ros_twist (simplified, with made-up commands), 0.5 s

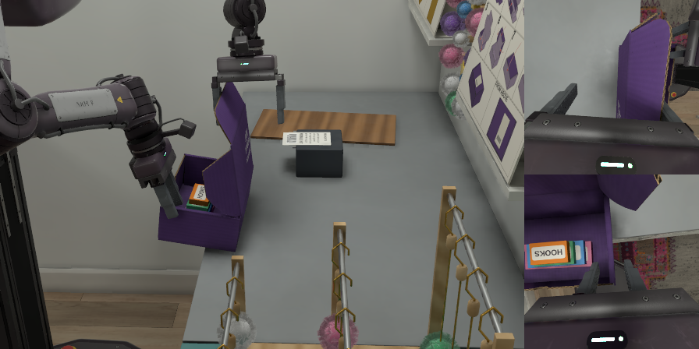R 321 -84 100, 30 0 -96, 2 -100 1, 40. L 460 24 240, 6 -27 -96, -100 4 -7, 110. Base. Camera 634 -1277 767, -10 89 -44, 99 11 -2

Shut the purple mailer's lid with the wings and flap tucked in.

right_twist: {linear: {x: 0.016, y: -0.001, z: -0.063}, angular: {x: 0.01, y: -0.08, z: -0.01}}
right_gripper: {position: 0.040}
left_twist: {linear: {x: 0.000, y: -0.001, z: 0.000}, angular: {x: 0.00, y: 0.00, z: 0.00}}
left_gripper: {position: 0.110}
cmd_vel: {linear: {x: 0.000, y: 0.000}, angular: {z: 0.000}}
